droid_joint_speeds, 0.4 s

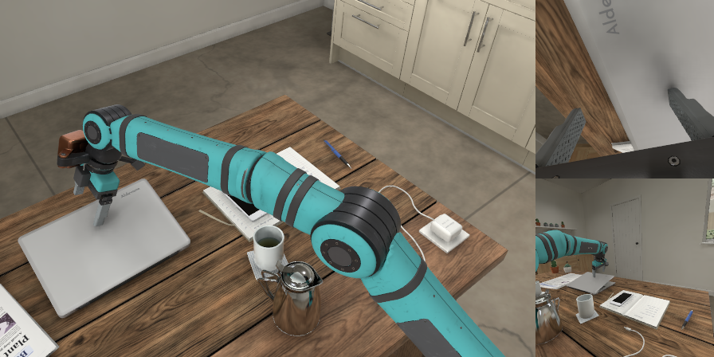R joints -21 43 51 19 69 -75, 1022 445 82, 16 38 -91, -99 0 -17, 95. Camera 140 590 895, 59 -44 -68, -61 -80 -1

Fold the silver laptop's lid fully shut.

[0.00, 0.00, 0.05, -0.01, -0.07, -0.02, 0.13]
